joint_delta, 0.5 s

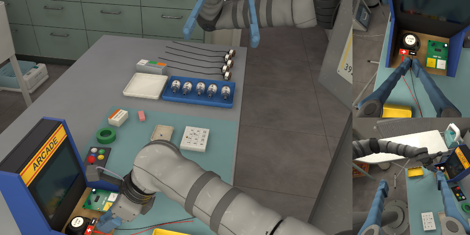R joints 65 42 -24 135 -122 108 -18, 414 -83 1221, 35 70 -62, 90 -42 3, 124. L joints 66 22 -76 80 -151 74 13, 697 44 855, 48 -22 -85, -41 -91 0, 3. Camera 636 510 1478, -17 -79 -59, -98 21 0

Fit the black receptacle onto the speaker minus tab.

R500500500499500500499500 L496496502492496487501497
